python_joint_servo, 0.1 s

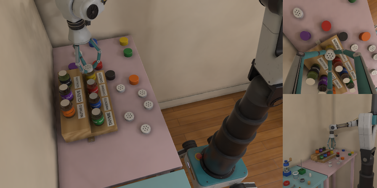R joints 80 55 -92 95 85 -80 -82, 597 -338 107, -1 3 -100, -54 84 3, 33, tips 0 -22 198, 19 12 198, -21 12 199. Torso joints 466. Base. Camera 528 386 796, -14 -60 -79, -97 22 0
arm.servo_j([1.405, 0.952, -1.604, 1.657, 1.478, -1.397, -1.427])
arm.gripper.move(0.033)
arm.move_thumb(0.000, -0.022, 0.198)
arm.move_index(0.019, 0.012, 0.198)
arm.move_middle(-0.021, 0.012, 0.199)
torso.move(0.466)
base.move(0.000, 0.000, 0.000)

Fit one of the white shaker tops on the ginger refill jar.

arm.servo_j([1.390, 0.949, -1.607, 1.653, 1.468, -1.381, -1.427])
arm.gripper.move(0.018)
arm.move_thumb(0.000, -0.001, 0.192)
arm.move_index(-0.009, -0.005, 0.186)
arm.move_middle(0.010, -0.007, 0.186)
